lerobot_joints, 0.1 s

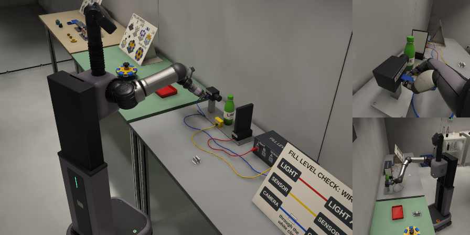R joints 104 21 48 78 66 90 6, 619 -221 129, 64 -27 -72, -38 -93 2, 4, tips 12 28 104, 13 51 105, 6 38 52, -9 36 47. Torso joints 789. Base. Camera -929 -1279 1176, 65 54 -54, 64 -77 1
{"j1.pos": 104.4, "j2.pos": 21.1, "j3.pos": 47.6, "j4.pos": 78.0, "j5.pos": 65.6, "j6.pos": 90.0, "j7.pos": 6.4, "grip.pos": 5, "thumb_x.pos": 12.5, "thumb_y.pos": 28.1, "thumb_z.pos": 103.7, "index_x.pos": 13.0, "index_y.pos": 51.3, "index_z.pos": 104.9, "middle_x.pos": 5.9, "middle_y.pos": 37.8, "middle_z.pos": 52.3, "ring_x.pos": -8.6, "ring_y.pos": 35.8, "ring_z.pos": 47.0, "t1.pos": 788.8, "forward.pos": 0.0, "left.pos": 0.0, "turn_left.pos": 0.0}

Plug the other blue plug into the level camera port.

{"j1.pos": 105.1, "j2.pos": 22.0, "j3.pos": 47.3, "j4.pos": 80.5, "j5.pos": 65.2, "j6.pos": 90.0, "j7.pos": 7.3, "grip.pos": 0, "thumb_x.pos": 18.3, "thumb_y.pos": 53.5, "thumb_z.pos": 92.1, "index_x.pos": 18.7, "index_y.pos": 24.5, "index_z.pos": 91.1, "middle_x.pos": 5.9, "middle_y.pos": 37.8, "middle_z.pos": 52.3, "ring_x.pos": -8.6, "ring_y.pos": 35.8, "ring_z.pos": 46.9, "t1.pos": 788.8, "forward.pos": 0.1, "left.pos": 0.0, "turn_left.pos": 0.0}
